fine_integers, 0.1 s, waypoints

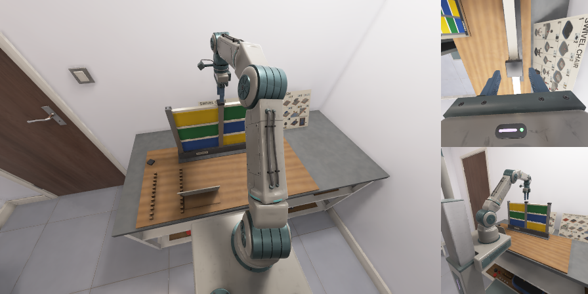R 671 0 459, 0 1 -100, 100 0 0, 56. Base. Head -11 49. Camera 0 135 854, 64 -13 -76, -20 -98 0
67082,-46,45941,-22122,-22127,-126,5617,0,0,0,-1992,8588

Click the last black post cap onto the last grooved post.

63198,9207,45795,-21644,-21659,-1127,6217,-5,-1,0,-1967,8589
